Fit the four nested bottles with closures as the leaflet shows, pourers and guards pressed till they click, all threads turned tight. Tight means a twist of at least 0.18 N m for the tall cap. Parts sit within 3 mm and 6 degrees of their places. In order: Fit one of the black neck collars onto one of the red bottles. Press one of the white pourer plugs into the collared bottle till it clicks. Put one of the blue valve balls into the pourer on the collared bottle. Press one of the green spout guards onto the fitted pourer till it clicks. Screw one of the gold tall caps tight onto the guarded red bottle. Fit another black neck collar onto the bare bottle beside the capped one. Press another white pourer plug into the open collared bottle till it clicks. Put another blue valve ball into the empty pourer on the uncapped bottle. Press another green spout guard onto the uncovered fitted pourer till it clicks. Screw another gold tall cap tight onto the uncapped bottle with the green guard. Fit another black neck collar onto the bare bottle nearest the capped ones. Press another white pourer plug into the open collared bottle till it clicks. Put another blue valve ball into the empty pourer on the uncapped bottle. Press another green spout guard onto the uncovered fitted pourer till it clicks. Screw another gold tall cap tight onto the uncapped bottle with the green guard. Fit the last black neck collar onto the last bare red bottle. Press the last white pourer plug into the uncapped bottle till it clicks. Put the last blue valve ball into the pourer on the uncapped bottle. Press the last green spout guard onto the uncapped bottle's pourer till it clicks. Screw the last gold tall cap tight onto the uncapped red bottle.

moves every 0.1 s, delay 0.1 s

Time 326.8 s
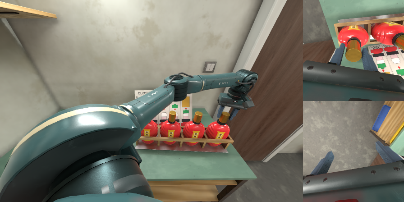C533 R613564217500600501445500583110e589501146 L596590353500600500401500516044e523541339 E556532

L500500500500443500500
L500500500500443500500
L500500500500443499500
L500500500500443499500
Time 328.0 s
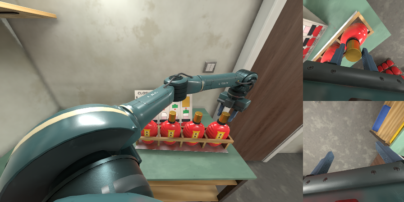C533 R613564217500600501445500583110e589501146 L596590353501600500568500426044e522541339 E556532

L500500500500443500500
L500500500500443500500
L500500500500443500500
L500500500500443500500
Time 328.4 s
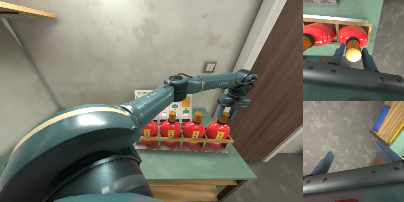C533 R613564217500600501445500583110e589501146 L596590353501600500600499500044e522541339 E556532

L500500500500443500500
L500500500500443500500
L500500500500443500500
L500500500500443500500
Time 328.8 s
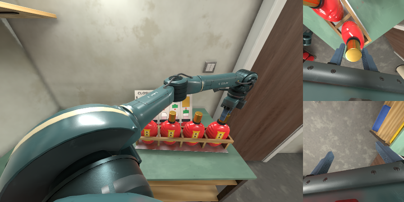C533 R613564217500600501445500583110e589501146 L596590353501600501568499574044e523541339 E556532

L500500500500446500500
L500500500500466500500
L500500500500487500500
hold
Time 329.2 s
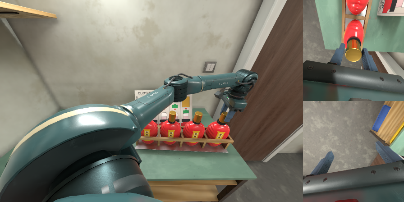C533 R613564217500600501445500583110e589501146 L596590353500600501514499599044e523542339 E556532

L500500500500500500486
hold
hold
hold
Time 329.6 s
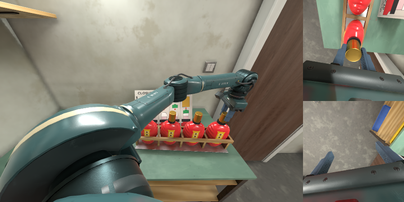C533 R613564217500600501445500583110e589501146 L596590353500600501512499599035e523542339 E556532

hold
hold
L500501500500523500500
L500501500500546500500
L500501500500556500500
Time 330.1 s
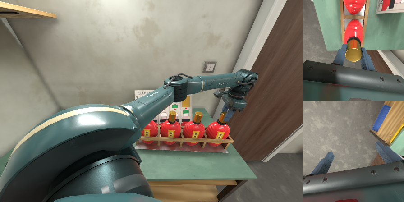C533 R614564217500600501445500583110e589501146 L596590353501600501543499590035e523542339 E556532

L500501500500557500500
L500501500500557500500
L500501500500557500500
L500501500500557500500
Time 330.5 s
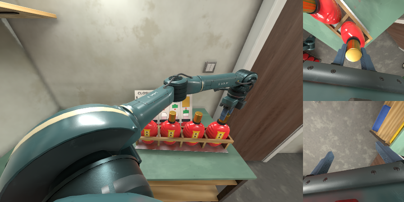C533 R613564217500600501445500583110e589501146 L596590353501600500592499540035e522541339 E556532

L500501500500558501500
L500501500500557501500
L500501500500557500500
L499501500500557500500
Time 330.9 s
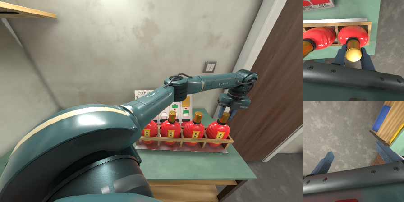C533 R613564217500600501445500583110e589501146 L596590353501600500587499450035e522541339 E556532

L500501500500557500500
L500501500500557500500
L500501500500558500500
L500501500500557500500
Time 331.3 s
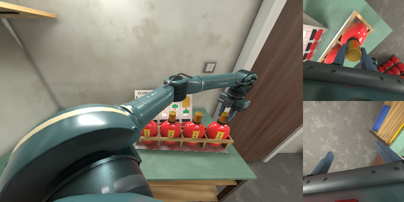C533 R614564217500600501445500583110e589501146 L596590353501600500522500402035e522541339 E556532

L500501500501557500500
L500501500500557500500
L500501501500557500500
L500501500500558500500
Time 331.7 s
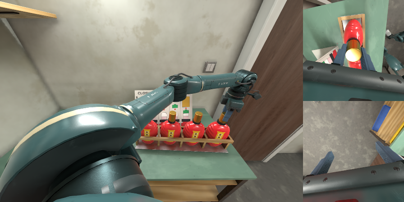C533 R613564217500600501445500583110e589501146 L596590353500600500443500418035e523541339 E556532

L500501500500558500500
L500501500500557500500
L500501500500557500500
L500501500500557500500
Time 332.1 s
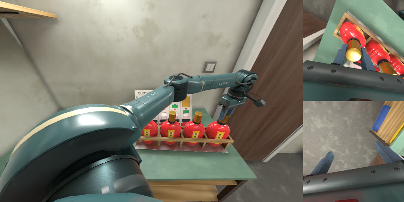C533 R613564217500600501445500583110e589501146 L596591353500600500401500487035e523541339 E556532

L500501500500557500500
L500501500500557500500
L500501500500557500500
L500501500500557500500
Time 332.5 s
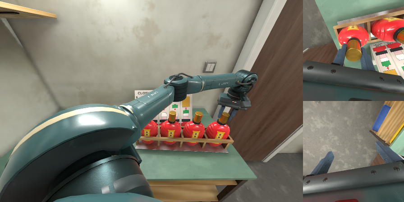C533 R613564217500600501445500583110e589501146 L596591353500600501423500564035e523541339 E556532

L500501500500554500500
L500501500500535500500
L500501500500510500510
L500501500500481500500
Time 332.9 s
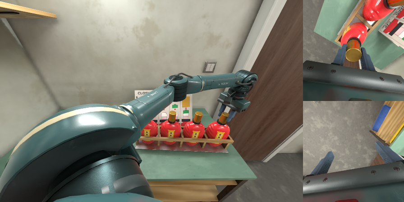C533 R613564217500600501445500583110e589501146 L596591353500600501463499593039e522541339 E556532

L500500500500459500500
L500499500500449500500
L500500500500447500500
L500500500500447499500
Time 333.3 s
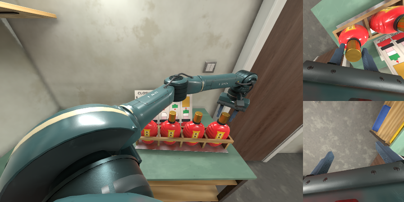C533 R613564217500600501445500583110e589501146 L596591353500600501414500550045e523541339 E556532

L500500500500447499500
L500500500500447500500
L500500500500447500500
L501500500500447500500
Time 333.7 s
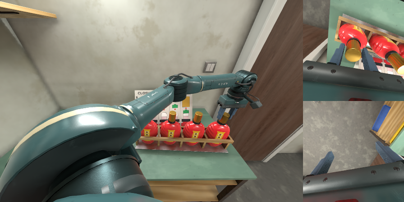C533 R613564217500600501445500583110e589501146 L596591353500600501403500476045e522541339 E556532

L500500500500447500500
L500500500500447500500
L500500500500447500500
L500500500500447500500
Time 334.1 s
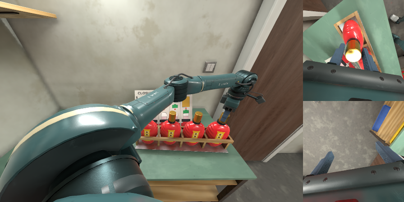C533 R613564217500600501445500583110e589501146 L596591353500600500447500415045e523541339 E556532

L500500500500448500500
L500500500500447500500
L500500500500450500500
L500500500500469500500
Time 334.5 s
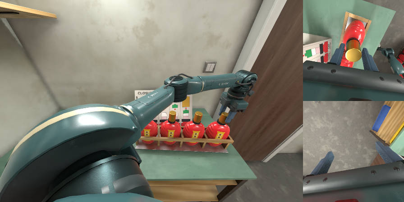C533 R613564217500600501445500583110e589501146 L596591353500600500519500402045e523542339 E556532

L500500500501488500500
hold
L500500500500500500486
hold
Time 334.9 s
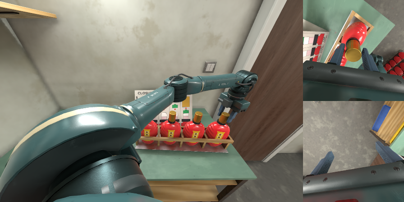C533 R613564217500600501445500583110e589501146 L596591353500600501529501404042e523542339 E556532

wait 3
L500500500500500500496
hold
hold
L500500500500516500500
L500501500500531500500
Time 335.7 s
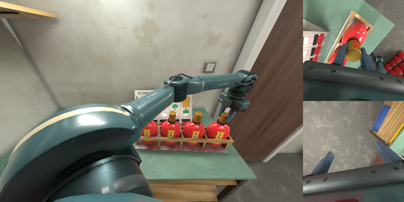C533 R613564217500600501445500583110e589501146 L596591353500600500528500404035e523542339 E556532

L500501500500535500500
L500501500500532500500
L500501500500530500500
L500501500500530500500
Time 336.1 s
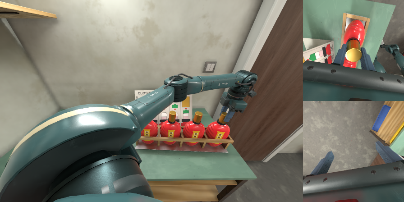C533 R613564217500600501445500583110e589501146 L596591353500600501485501401035e523542339 E556532

L500501500500530500500
L500501500500530500500
L500501500500530500500
L500501500500530500500
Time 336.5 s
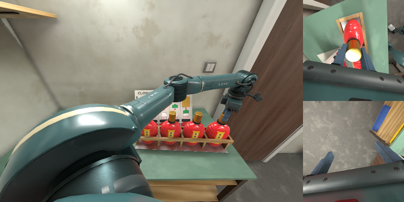C533 R613564217500600501445500583110e589501146 L596591353500600501440501420035e523541339 E556532

L500501500500530500500
L500501500500529500500
L500501500500530500500
L500500500500497500500
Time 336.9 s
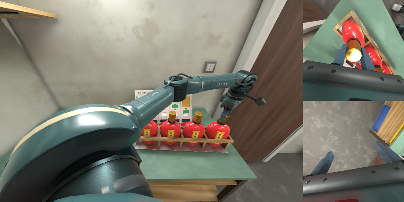C533 R613564217500600501445500583110e589501146 L596591354501600500413501452035e522541339 E556532

hold
hold
hold
hold
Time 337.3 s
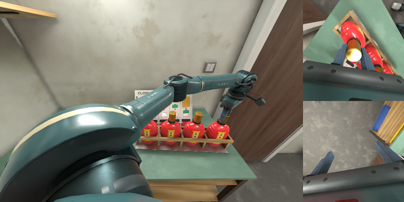C533 R613564217500600501445500583110e589501146 L596591353500600500416500445035e522541339 E556532

L501500500500499500513
hold
hold
hold
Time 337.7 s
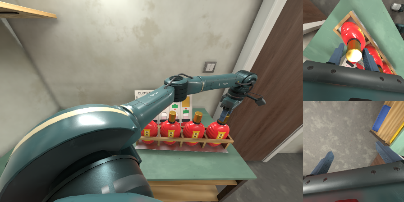C533 R613564217500600501445500583110e589501146 L596591353500600500417500445048e523541339 E556532

L499497500
L500481500
L500461499
L500454487
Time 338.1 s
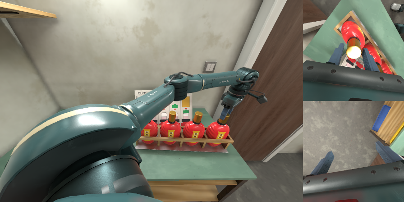C533 R613564217500600500445500583110e589501146 L596583353500600500417501445048e523538338 E556532

L500460472
L501470460
L501479456
L501487457
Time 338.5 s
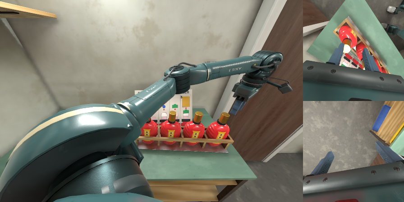C533 R613564217500600501445500583110e589501146 L596570339500600501417501445048e523531338 E556532

L500492463
L500496477
hold
hold
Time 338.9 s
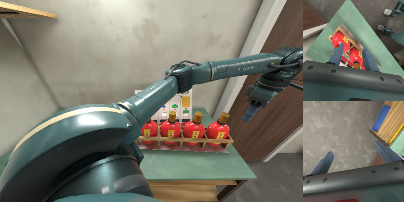C533 R613564217500600501445500583110e589501146 L597567328500600501417501445048e524530337 E556532

hold
hold
hold
hold
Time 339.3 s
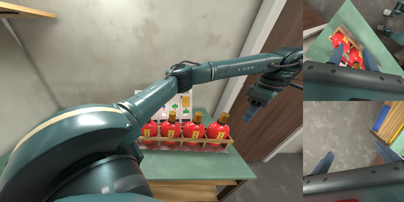C533 R613564217500600501445500583110e589501146 L597567328500600500417500445048e524530336 E556532

hold
hold
hold
hold
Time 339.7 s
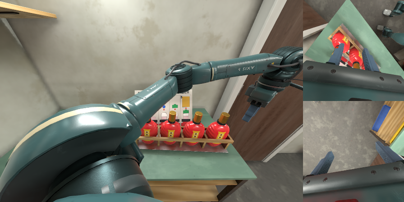C533 R613564217500600501445500583110e589501146 L597567328500600500417500445048e524530336 E556532

hold
hold
hold
hold
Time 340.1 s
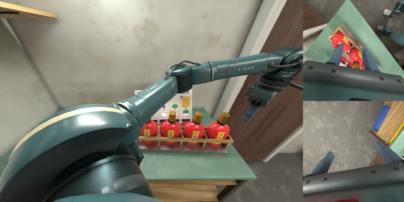C533 R613564217500600501445500583110e589501146 L597567328500600500417500445048e524530336 E556532

done
